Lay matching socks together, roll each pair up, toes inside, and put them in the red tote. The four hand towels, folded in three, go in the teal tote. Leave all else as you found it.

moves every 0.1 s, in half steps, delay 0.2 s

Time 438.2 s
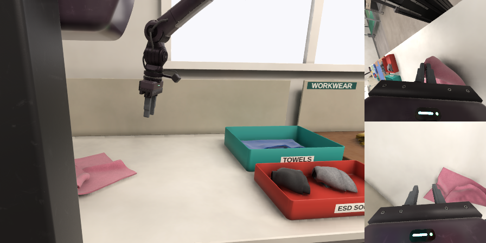C515 R472551462487599503476500403036e535441429 L411557392564574478430567524005e318462369

R502498496 L504500498
R504498496
L504498500
hold
hold
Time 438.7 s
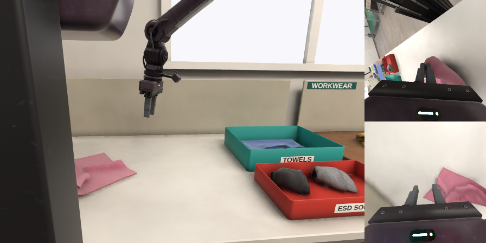C515 R472551462487599503476500403036e536441429 L412557392564574478430567524005e319462370

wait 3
R500504498 L500504498
R500516498e496518502 L500518498e500514506
R502532498e496534502 L502534498e500532506
R502544498e496546502 L502544498e500542504
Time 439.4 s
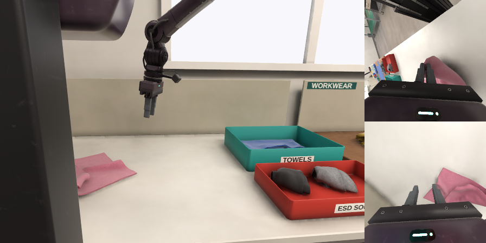C515 R472552462487599503476500403036e536441429 L412558393564574478430567524005e319462370

R500550498e494548502 L500548498e502544506
R502548498e496548502 L500548498e502544504
R502536498e498540502 L502538498e500538502
R502526498e498532500 L502528498e498532500
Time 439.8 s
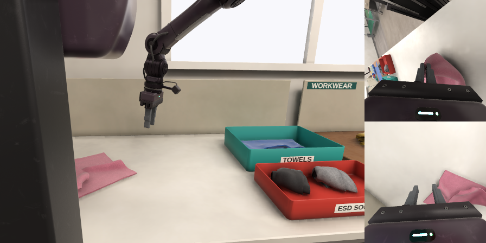C515 R472562462487599503476500403036e535450429 L412569392564574478430567524005e319471371

R502514498e498522500 L500514498e498522498
hold
hold
hold
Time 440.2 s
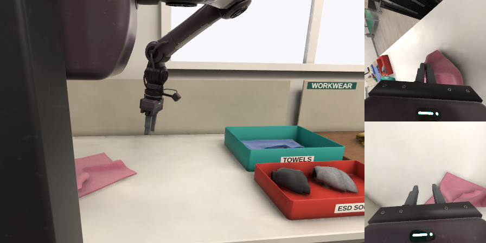C515 R472567462487599503476500403036e536457429 L412574393564574478430567524005e319478370

hold
hold
L502500498500500500532
hold
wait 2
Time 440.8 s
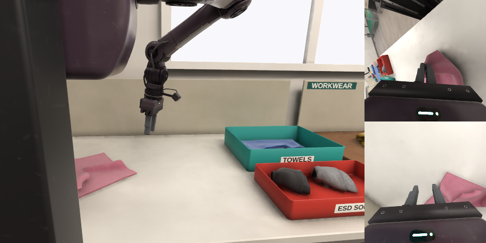C515 R472567462487599503476500403036e536457429 L412574393564574478430567524005e319478370

hold
hold
hold
hold
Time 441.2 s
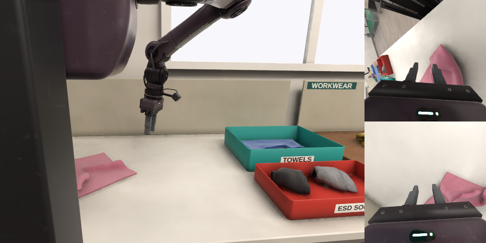C515 R472567462487599503476500403036e536457429 L412574392564574478430567524037e319478370

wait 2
R500500494500502500500 L488488499502504506500
R497502492500504498500 L474478498505512512500
R495504488500506498500 L470474500507520514500
R493504486500506498500 L474472506509526515500
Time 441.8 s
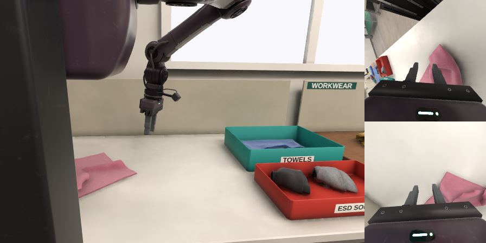C515 R472567462487599503475500403036e536457429 L410572393561576478429565527037e318477370

R495506486500506498500 L483476513511530515500
R495506486500506498500 L491480519511532511500
R495504486500506498500 L498484524511532509500
R495504488500506498500 L498484530511532509500
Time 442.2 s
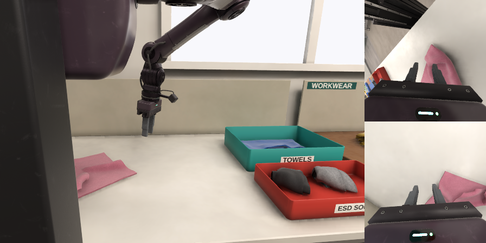C515 R470569459489599504470500405036e534458429 L404566395546584472431554548037e319474375

R495504486498506498500 L497486534511532509500
R495504486498506498500 L497486538511532507500e531486560
R495504488500506498500 L499488540511532507500
R495504488500506498500 L499490544511532509500
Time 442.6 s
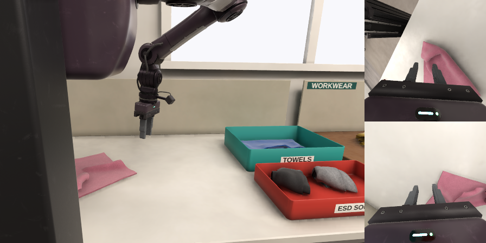C515 R469570457490599503466500406036e533459430 L404563402535589470440546566037e323472383

R495502486500506500500 L499490546511534509500
R495502486500506500500 L500492548511534509500
R497504486500506498500 L500494548511532509500e546470557
R495504486500506498500 L500494548511532509500e548462555
